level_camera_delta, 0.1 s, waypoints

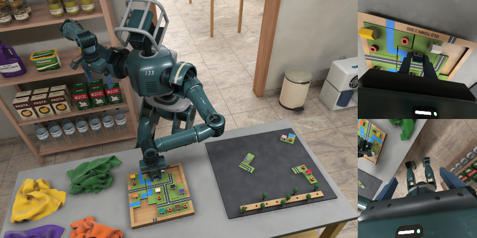R -406 685 987, 0 100 0, -87 0 49, 110. L -187 1047 718, 0 100 0, 98 0 21, 29. Base. Camera 1090, -5 69 72, 100 8 0

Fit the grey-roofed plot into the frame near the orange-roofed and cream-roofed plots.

R500500500 L500481500499501501500 B500500501
